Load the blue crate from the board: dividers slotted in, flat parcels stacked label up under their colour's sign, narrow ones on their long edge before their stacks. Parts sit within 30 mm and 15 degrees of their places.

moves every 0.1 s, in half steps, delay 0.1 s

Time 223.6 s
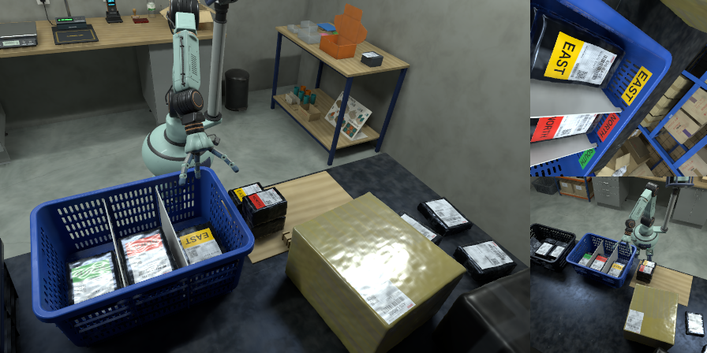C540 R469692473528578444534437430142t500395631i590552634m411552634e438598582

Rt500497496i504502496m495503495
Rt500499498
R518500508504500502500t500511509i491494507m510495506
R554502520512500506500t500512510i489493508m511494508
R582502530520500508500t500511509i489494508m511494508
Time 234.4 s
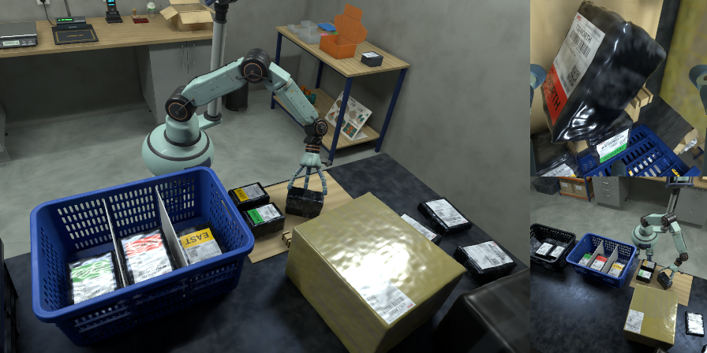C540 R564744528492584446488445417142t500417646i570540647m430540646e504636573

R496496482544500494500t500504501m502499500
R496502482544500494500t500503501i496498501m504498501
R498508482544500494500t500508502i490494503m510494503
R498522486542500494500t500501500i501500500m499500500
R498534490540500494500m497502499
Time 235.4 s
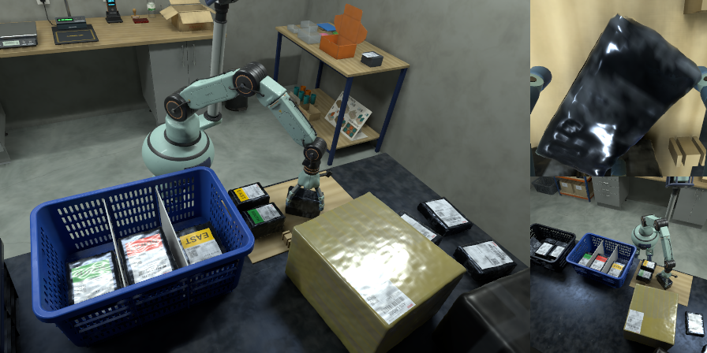C540 R564755524500600501486501401140t500422647i568539646m433539646e499641554

hold
Rt500506500i494497500m506497500
Rt500512500i489494500m511494500
Rt500512499i499500500m511494500
Rt500508499m510494500
Rt500505500i506503500m510494500
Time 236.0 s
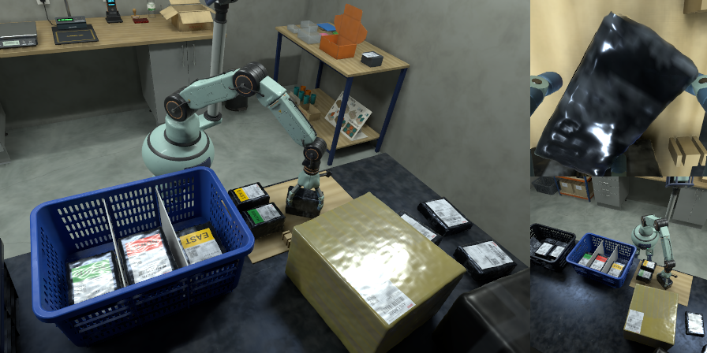C540 R564755524500600501486501401120t500434647i563537646m443533646e499641553

Rt500504500m511494500
Rt500505500m510494500
Rt500506500m499500500
Rt500502501i489494503m507494500
Rt500518501i469482504m526483496
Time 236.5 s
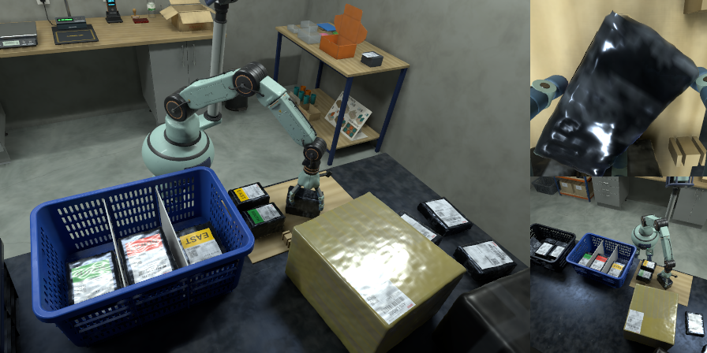C540 R564755524500600500486500401114t500439646i567539646m452529647e499641553

Rt500532497i451471498m543473485
Rt500539494i455472494m542472482
R500498502t500545491i471476491m534469481
R500486500t500551487i487478492m520465485
R500464500t500546490i494477494m512462487
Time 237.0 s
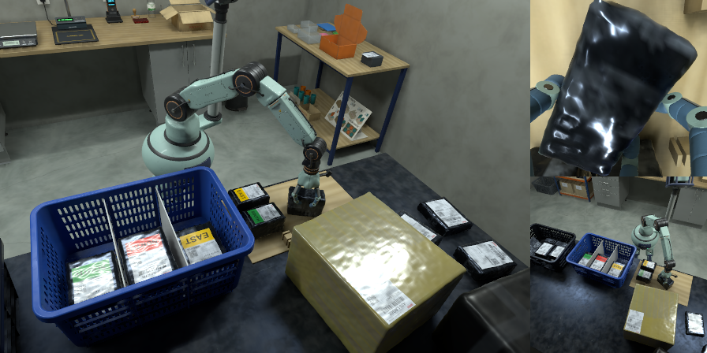C540 R564754524500600501486501401074t500438647i528526648m481528642e499640554

R498430498t500543491i497478495m507460488
R494402498t500541493i501479497m504459490
R492390496t500540494i505481497m501458490
R490390496t500539495i507482498m500459491
R482396494498500500500i508481498m499460492
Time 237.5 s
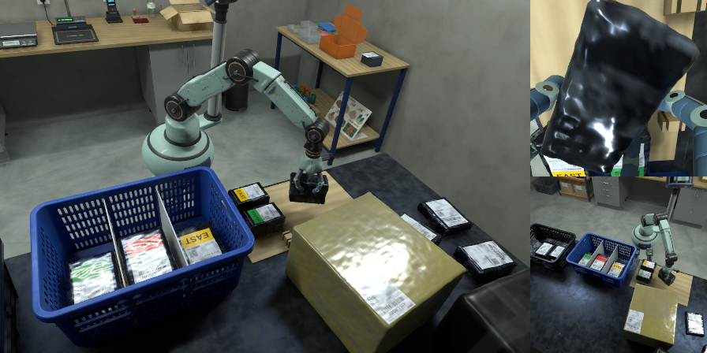C540 R563732523500600500487500401075t500437646i531525647m482528643e493631556

R470398488496498500500t500540495i506480498m499459491
R452406482492494500500t500543493i503478497m501457489
R434420478490490500500t500544492i500476496m502456488
R420436474488488500500t500545492i499474495
R412450470486488500500i500474495
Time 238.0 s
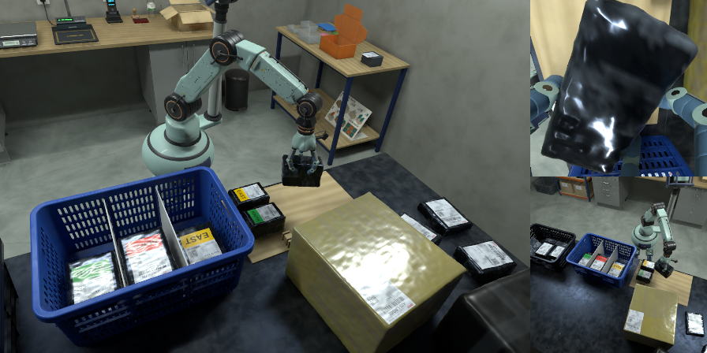C540 R550707518502600494492494401076t500437646i534524647m483528643e478616561

R406462468484486500500i501474495m500457489
R402468468484484500500
R402472468484486500500
R402472468482486500500t500544493i501476496m498458490
R402472468482486500500
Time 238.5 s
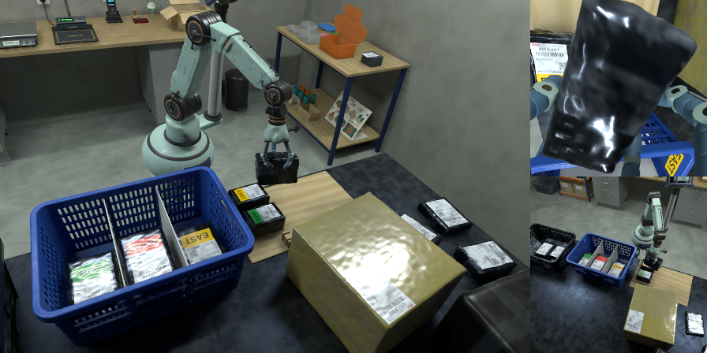C540 R524698508505598479505478402076t500437645i536523647m484528643e458604569

R400472468484486500500
R402474466484486500500
R402476466486486502500
R402478468490486502500
R400482466492488502500
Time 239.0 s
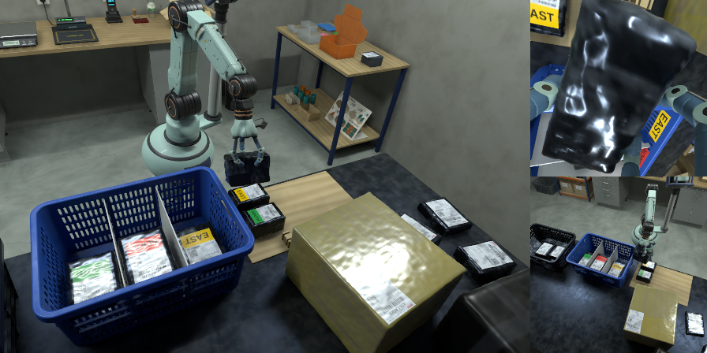C540 R497691498510593465518464408076t500436645i536523647m484528643e441598581

R398486464496490502500
R400488466500490504500
R400490464502490504500
R400494464506490506500
R398500464510492506500
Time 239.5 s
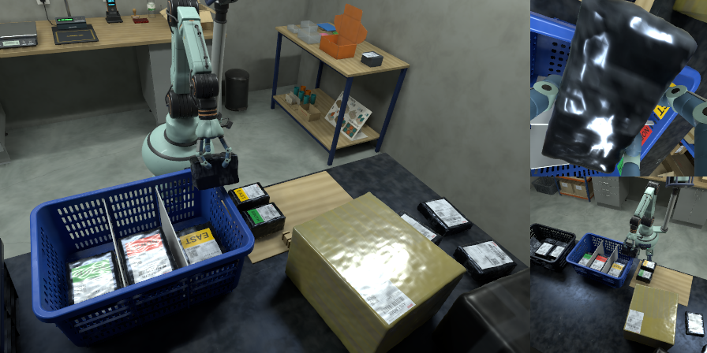C540 R470687487512593465529463412076t500436645i536523647m484528643e437597587

R400504464514494508500
R400504462516494508500
R400506462518494508500
R400508462520494508500
R400508462520494508500
